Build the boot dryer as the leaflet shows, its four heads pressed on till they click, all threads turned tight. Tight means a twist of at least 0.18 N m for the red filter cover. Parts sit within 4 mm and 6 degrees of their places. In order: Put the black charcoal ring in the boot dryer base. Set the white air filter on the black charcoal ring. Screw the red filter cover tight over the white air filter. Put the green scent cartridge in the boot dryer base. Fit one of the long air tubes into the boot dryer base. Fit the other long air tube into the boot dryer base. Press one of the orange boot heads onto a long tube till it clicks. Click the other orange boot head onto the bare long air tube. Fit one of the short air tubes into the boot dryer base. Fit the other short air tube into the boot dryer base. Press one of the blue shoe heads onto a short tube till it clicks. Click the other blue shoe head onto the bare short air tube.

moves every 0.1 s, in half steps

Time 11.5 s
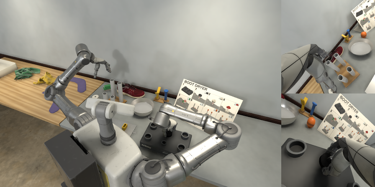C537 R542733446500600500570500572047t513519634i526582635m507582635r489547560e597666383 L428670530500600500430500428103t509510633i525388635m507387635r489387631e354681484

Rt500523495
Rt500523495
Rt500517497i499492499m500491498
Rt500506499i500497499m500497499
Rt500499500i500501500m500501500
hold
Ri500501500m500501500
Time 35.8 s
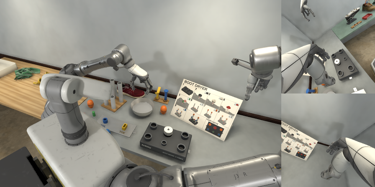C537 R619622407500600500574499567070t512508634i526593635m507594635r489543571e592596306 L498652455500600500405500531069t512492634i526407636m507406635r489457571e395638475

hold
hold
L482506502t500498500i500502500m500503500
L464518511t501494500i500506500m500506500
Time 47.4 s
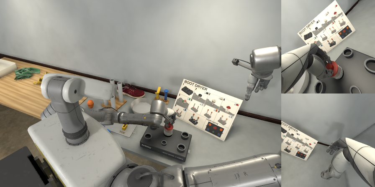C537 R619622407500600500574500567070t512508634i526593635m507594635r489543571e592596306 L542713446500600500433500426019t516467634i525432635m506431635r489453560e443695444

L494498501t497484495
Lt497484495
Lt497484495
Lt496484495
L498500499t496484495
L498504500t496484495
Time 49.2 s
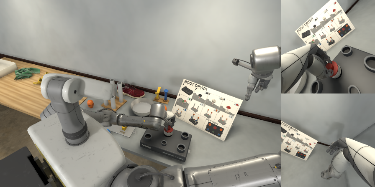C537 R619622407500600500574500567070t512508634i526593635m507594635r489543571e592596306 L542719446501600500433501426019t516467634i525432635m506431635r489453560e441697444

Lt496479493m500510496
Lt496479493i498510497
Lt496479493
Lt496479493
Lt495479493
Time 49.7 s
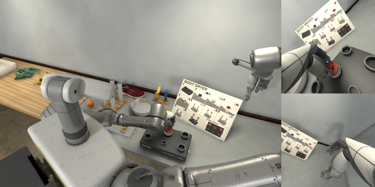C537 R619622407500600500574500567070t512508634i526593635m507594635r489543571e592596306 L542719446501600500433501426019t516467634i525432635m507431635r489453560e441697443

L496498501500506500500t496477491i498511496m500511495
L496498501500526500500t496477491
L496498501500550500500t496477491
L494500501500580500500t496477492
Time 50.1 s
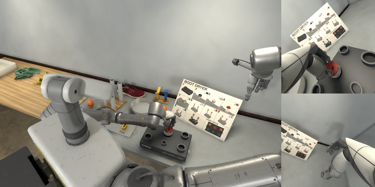C537 R619622407500600500574500567070t512508634i526593635m507594635r489543571e592596306 L542719446500600500420500440019t516467633i525432635m507431634r489453560e437695447

L495500503498602500500t495477492m499511496
L495500503498610499500t495477492
L495500503498610499500t495477492
L495500503498612499500t495477492m500511496
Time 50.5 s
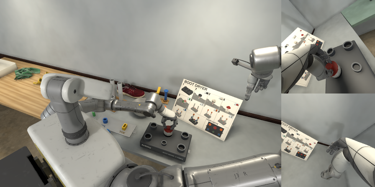C537 R619622407500600500574500567070t512508634i526593635m507594635r489543571e592596306 L542719446499600500401499515019t516467633i525432635m506431634r489453560e431679462

L497500505498612499500t495477492i499511497
L497500505498610500500t495477492
L497500503498610500500t495477492
L499500502498612500500t495478492
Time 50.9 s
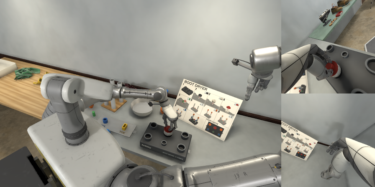C537 R619622407500600500574500567070t512508634i526593635m507594635r489543571e592596306 L542719446499600500445500583019t516466633i526432635m507431635r489453560e444664466

L499500502498612500500t494478492
L498500500500612500500t494478492
L498500500500612500500t494478492
L498500499500614502500t494478492e619460429
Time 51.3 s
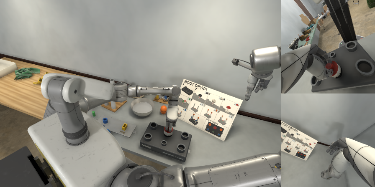C537 R619622407500600500574500567070t512508634i526593635m507594635r489543571e592596306 L542719447500600499525501597019t516466633i526432635m507431635r489453560e467657457

L498500499502614501500t494478492e609440434
L498500499502612501500t494478492e592428440
L498500499502612501500t494478492e571440445
L498498499502612500500t494478492e548454461
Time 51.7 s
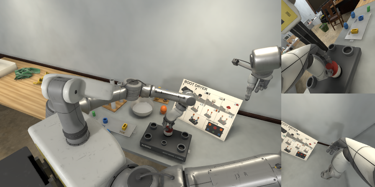C537 R619622407500600500574500567070t512508634i526593635m507594635r489543571e592596306 L542719446500600500589501546019t516467633i526432635m507431635r489453560e485644446

L498500499502608500500t494478492e528462479
L496500499502586500500t494478492
L496500499500560502500t495484495i498508498m500508497
L496500501500532502500t499495499i500502500m500502500
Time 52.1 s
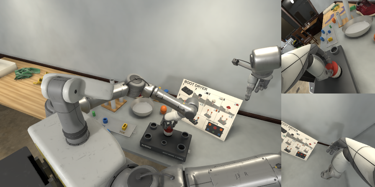C537 R619622407500600500574500567070t512508634i526593635m507594635r489543571e592595306 L542719446499600500599501484019t516467633i526433635m507431635r489453560e487638445

Lt500499500i500499500m500499500
Lt500500499i500499500m500499500
Li500498500m500499500
Lt500500499m500499500
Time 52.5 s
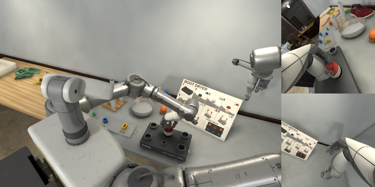C537 R619622407500600500574500567070t512508634i526593635m507594635r489543571e592595306 L542720446499600500598501479023t515469633i526431635m507430635r489453560e487638445

L498498499500502498500t500502500i500496500m500496500
Lt499505501i500494500m500494500r500502504
Lt499505501r500501505
Lt499503501m500498500r500501506
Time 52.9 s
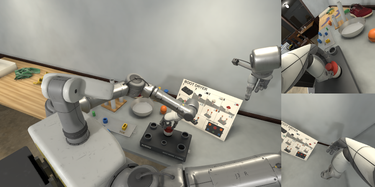C537 R619622407500600500574500567070t512508634i526593635m507594635r489543571e592595306 L542720446500600500598500478032t515473634i526425635m507424635r489454563e487638445

Lr500501506
L496496499
L496494499500494500500r500502504
L496494501500472500500
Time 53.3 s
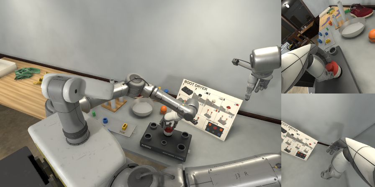C537 R619622407500600500574500567070t512508634i526593635m507594635r489543571e592595306 L542719446500600500598500480034t514474634i526424636m507424635r489456569e487637445

L496496501500446500500r500501502
L498496499500420500500e509514485
L496498499500400500500
L494498501500390500500
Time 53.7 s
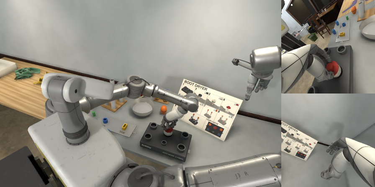C537 R619622407500600500574500567070t512508634i526593635m507594635r489543571e592595306 L543719446499600501593500536034t514474634i526424636m507424635r489457571e487640445

L494498501500388500500e465508533
L494498501500390498500
L494498500498390499500e425498564
L494496500498388499500
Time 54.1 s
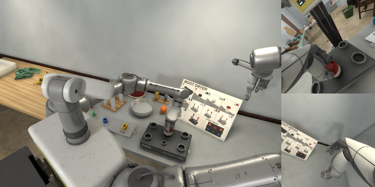C537 R619622407500600500574500567070t512508634i526593635m507594635r489543571e592595306 L542719446499600501536500593034t514474634i526424636m507424635r489457571e475640457

L494496500500388498500t500497500i499503500m500501500e401486568
L496498499499390496500t501494500i499506500m500505500
L496500499499394496500t501491500i500509500m500508500e417466547
L495502497497412497500t502490500i500510500m500510500
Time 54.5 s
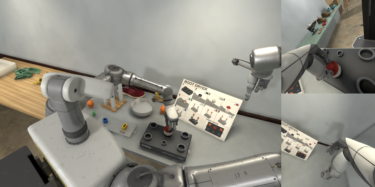C537 R619622407500600500574500567070t512508634i526593635m507594635r489543571e593595306 L542719446498600501456499590024t515469634i526429636m507428635r489457571e455634470

L495498497497438497500t501493500i500501500
L496500499500468498500t501491497i499504498m500502499r500500499
L496500499t502481492i498508496m499505496r500500497
Lt502478491i498511496m499507495
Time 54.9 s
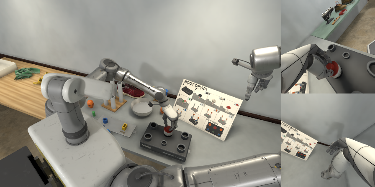C537 R619622407500600500574500567070t512508634i526593635m507594635r489543571e592596306 L542719446499600499431500573020t516467634i526431635m507431635r489457570e449628472

L497498497500500498500t501483494i498509497m500505497r500500497
Lt501483495i498511497m500507498r500500497
Lt501483495r500500497
L498498499500506500500t501482495r500500497
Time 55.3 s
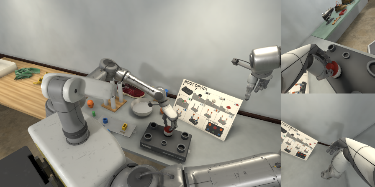C537 R619622407500600500574500567070t512508634i526593635m507594635r489543571e592596306 L542719446500600499431501573019t516467634i526431635m507432635r489457566e449629472

L498498499502528500500t501482495r500499497e517524492
L498498499502554500500t501482495r500499497
L498500499500580500500t501482494r500499497
L498500499500600500500t501480494e591546453
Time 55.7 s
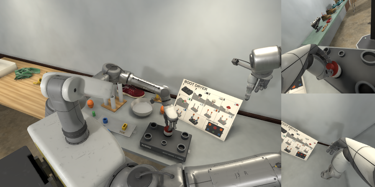C537 R619622407500600500574500567070t512508634i526593635m507594635r489543571e593595306 L542719446500600500463500593019t516467634i526432635m506432635r489456563e455636469

L498500499500610500500t502478493i498512497m500508497r500499498
L498498499500612502500t502476492i498513496m500509496
L498500499500612502500t502475491i498514496m500510496r500498499e611518415
L498500499502612501500t502475491i498514495
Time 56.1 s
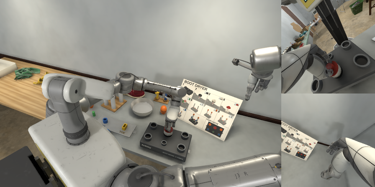C537 R620623407500600500574500567070t512508634i526593635m507594635r489543571e592596306 L542719446501600498544501590018t516467634i526432636m506432635r489454561e476641455

L495500497504612499500t502475491e579500427
L496500499502612500500t502475491
L496500499502612501500t502475491
L496498499504606501500t502475491e520492481
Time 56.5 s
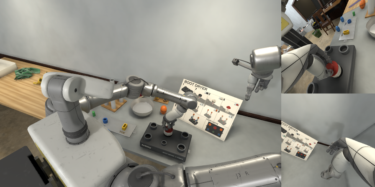C537 R619622407500600500574500567070t512508634i526593635m507594635r489543571e593595306 L542719446500600498596500527018t516467634i526432635m507432635r489453560e487640445

L496498499504586499500t502475491
L496498501502564500500t501482494i498509497m500507497
L496498501502534500500t500495498i499503499m500502499
L496498501502510500500t500501500i500499500m500499500
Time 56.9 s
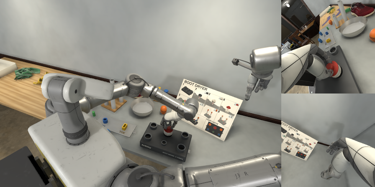C537 R619622407500600500574500567070t512508634i526593635m507594635r489543571e592595306 L542719446500600499598500479019t516468634i526432635m507432635r489453560e487638446

hold
Li500499500m500499500
Lt500500499i500499500m500499500
Lt500502500i500496500m500497500
Lt499506500i500494500m500493500r500502503
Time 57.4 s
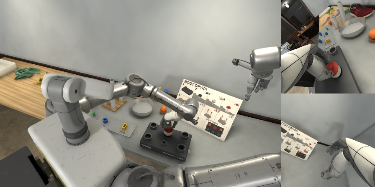C537 R619622407500600500574500567070t512508634i526593635m507594635r489543571e592595306 L542719446500600500598500479026t515471634i526428635m507429635r489453560e487638446

Lm500493500r500503507
Lt499503500m500497500r500503507
Lr500501506
Lr500500504
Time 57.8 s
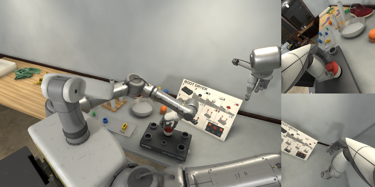C537 R619622407500600500574500567070t512508634i526593635m507594635r489543571e592595306 L542719446500600500598500479034t514475634i526424635m507424635r489457569e487638446

L497496497500494500500r500500503
L497496497500474500500r500500502
L496496499500448500500e507512488
L496496501500420500500
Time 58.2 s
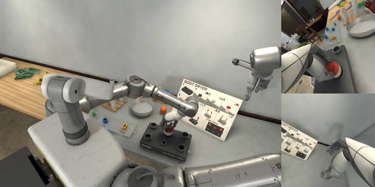C537 R619622407500600500574500567070t512508634i526593635m507594635r489543571e592596306 L542719446500600500600500507034t514475634i526424635m507424635r489456571e487639445

L496498501500398500500e499514496
L496498499498390500500
L496498499498390499500
L494498501500390498500e443504553
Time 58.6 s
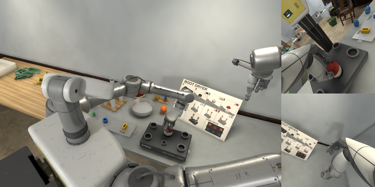C537 R619623407500600500574500567070t512508634i526593635m507594635r489543571e592595306 L542719446500600500563500578034t514475634i526424635m507424635r489456571e482641449

L494498501500390498500
L496496499498388499500e418494568
L496498499498388499500t500498500i499502500m500501500
L496498501500390498500t501495500i499506500m500505500e405478558
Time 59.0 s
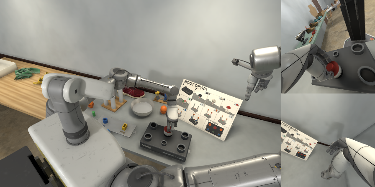C537 R619622407500600500574500567070t512508634i526593635m507594635r489543571e592596306 L543719446499600501484499599032t515474634i526425635m507425635r489456571e464639464

L494500500500394498500t501491500i500509500m500508500
L493500498499412496500t502490500i500511500m500510500e436462532
L495498497499438496500t502490500i500505500m500510500
L497498497497468497500t500495498i499502499m500500499
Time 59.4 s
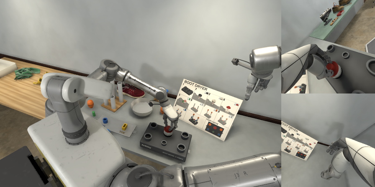C537 R619622407500600500574500567070t512508634i526593635m507594635r489543571e593595306 L542719446499600500433500574020t515469635i526432636m507433636r489456571e450629472

Lt501485495i498506497m500504497r500500497
Lt503475490i498511496m500508495
Lt503474491i498511496r500500497
L497498497502506500500t503474491i498513496m499511496r500500497
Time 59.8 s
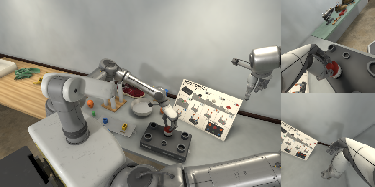C537 R619622407500600500574500567070t512508634i526593635m507594635r489543571e593595306 L542719446500600499432501573019t516467634i526432635m507432635r489456568e449629472

L497498497502528500500t502475492i498514496r500500497
L497498497502554500500t502475491r500500497e533542484
L498500499500582500500t502475491r500499497
L498500499500602500500t502475491r500499497e589546451
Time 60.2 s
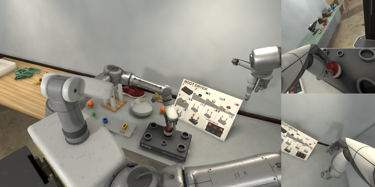C537 R619622407500600500574500567070t512508634i526593635m507594635r489543571e593595306 L542719446500600500473500596018t516467634i526432636m506433635r489456564e455636469

L497500497500610500500t502475491r500499497
L497500497500612502500t502475491e611522423
L497500497500612502500t502475491r500499498
L498500499502612500500t502475491e597508418
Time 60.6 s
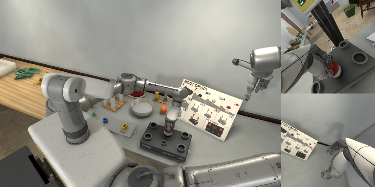C537 R619622407500600500574500567070t512508634i526593635m507594635r489543571e593595306 L542719446501600498553501585018t516467634i526432636m506433635r489455561e476641455

L496500499502612500500t502475491r500498499
L496500499504612501500t502475491
L496500499504612501500t502475491e539494459
L496500499502608500500t502475491
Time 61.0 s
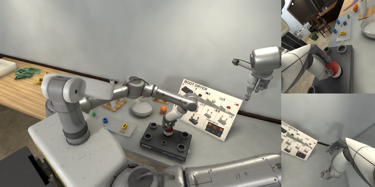C537 R619622407500600500574500567070t512508634i526593635m507594635r489543571e592595306 L542719446500600499598500518018t516467634i526432636m506433635r489453560e486640445

L496500499502590500500t502475491
L496500499502564500500t501482494i498510497m500507497
L498500499502534500500t500495499i499503499m500502499
Lt500501500i500499500m500499500
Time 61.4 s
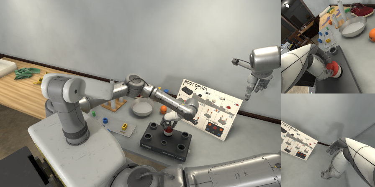C537 R619622407500600500574500567070t512508634i526593635m507594635r489543571e592596306 L542719446500600499598500479020t515468634i526432636m506432635r489453560e486638446

hold
Li500499500m500499500
L496498501t500501500m500499500
L496498501t500503500i500497500m500497500
Lt499507500i500492500m500492500r500502503
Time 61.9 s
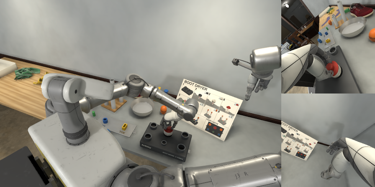C537 R619622407500600500574500567070t512508634i526593635m507594635r489543571e592596306 L542719446500600500598500479026t515471634i526429636m506429635r489453560e486638446

Lt499505500i500494500m501494500r500501505
Lt500502500r500501506
Li500500499r500501506
Lr500501505
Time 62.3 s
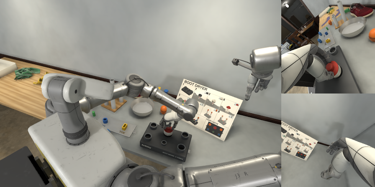C537 R619622407500600500574500567070t512508634i526593635m507594635r489543571e592596306 L542719446500600500598500479034t514474634i526424635m507424635r489455568e486638446

Lr500502504e508496492
hold
L496496499500494500500e514486488
L496496499500474500500r500500501e515492486
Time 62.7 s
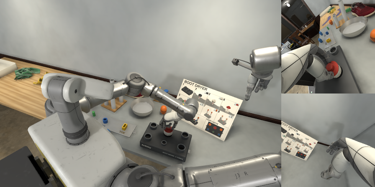C537 R619622407500600500574500567070t512508634i526593635m507594635r489543571e592595306 L542719446500600500599500483034t514474634i526424635m507424635r489457571e487636445

L498494500500448500500
L498496499500418500500e507518488
L496498501500398500500
L496498501500392500500
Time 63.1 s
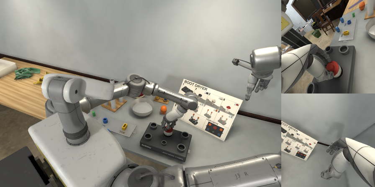C537 R619622407500600500574500567070t512508634i526593635m507594635r489543571e592596306 L543719446500600500589500546034t514474634i526424635m507424635r489457571e487638445

L494498500498390500500e467508533
L494498500498390499500
L494498501500390498500
L494498501500388498500
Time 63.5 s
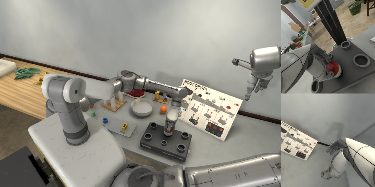C537 R619622407500600500574500567070t512508634i526593635m507594635r489543571e592596306 L542719446499600501526499597034t514474634i526424635m507424635r489457571e475638457

L496498501498388499500t500498500i499501500m500502500e403490565
L496498499498390499500t501494500i499504500m500505500
L496500499500394498500t501491500i500508500m500508500e416460545
L495500497499412496500t502490500i500510500m500510500
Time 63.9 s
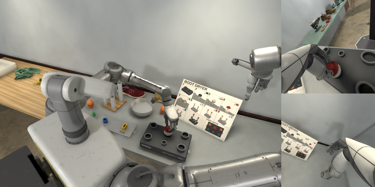C537 R619622407500600500574500567070t512508634i526593635m507594635r489543571e593595306 L542719446499600500448499586023t515469635i526429635m507430635r489457571e456631469

L495498497499438496500t500501500i500511500m500510500
L495500495500468498500t501494498i499500499m500501499
L495500497500490498500t502483495i499503498m500504497r500500497
Lt503472491i498506497m499507495
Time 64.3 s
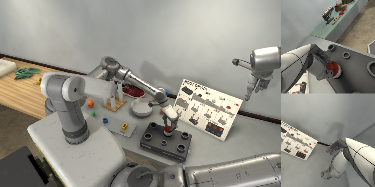C537 R619623407500600500574500567070t512508634i526593635m507594635r489543571e593595306 L542719446499600500431500573020t515468634i525432635m507432635r489457570e451625471

Lt503472490i499509497m499510495r500500497
L497500497500508498500t503474491i499511497m499511495r500500497
L497500497500528500500t502475491m500512495r500500497
L497500497502554500500t502475491r500500497
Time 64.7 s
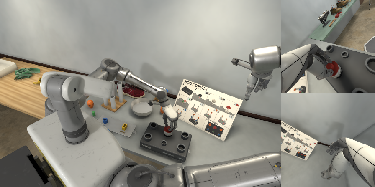C537 R619622407500600500574500567070t512508634i526593635m507594635r489543571e593595306 L542719446500600500442500582018t516467634i526432635m506432635r489456566e451628471

L497500497502582500500t502475491r500499497e554554470
L497500497500602500500t502475491r500499497
L497500497500610500500t502475491r500499497e604540437
L497500497500612500500t502475491r500499497
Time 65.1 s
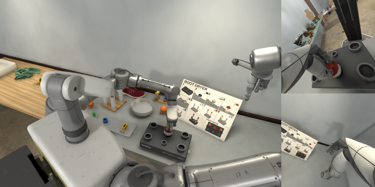C537 R619623407500600500574500567070t512508634i526593635m507594635r489543571e593595306 L542719446501600499513501599018t516467634i526432635m507432635r489455562e466638463

L497500497502614501500t502475491e607516416
L495500497502612501500t502475491r500499499
L495500497502612501500t502475491r500499499
L495500497502614501500t502475491m499511496e559500438
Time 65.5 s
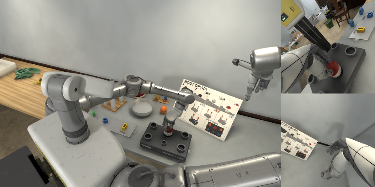C537 R620623407500600500574500567070t512508634i526593635m507594635r489543571e593595306 L542719446501600499583500556018t516467634i526432635m507433635r489454560e483640448

L496500499502614501500t502475491
L496500499502608500500t502475491
L496500499502588500500t502475491i497511496e507490494
L496500499502564500500t501482495i498508498m500508497
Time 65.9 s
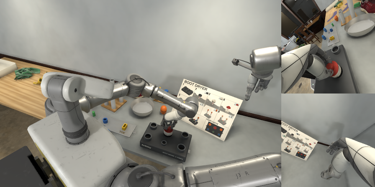C537 R619622407500600500574500567070t512508634i526593635m507594635r489543571e593595306 L542719446500600499599500488018t516467634i526432635m506433635r489454560e487638445

L496500499502534500500t500495498i500502499m500502499
Lt500501500i501500500m500499500
Li501499500
Li500499500m500499500
Lt500500499i500499500m500499500
Lt500502500i500496500m500496500
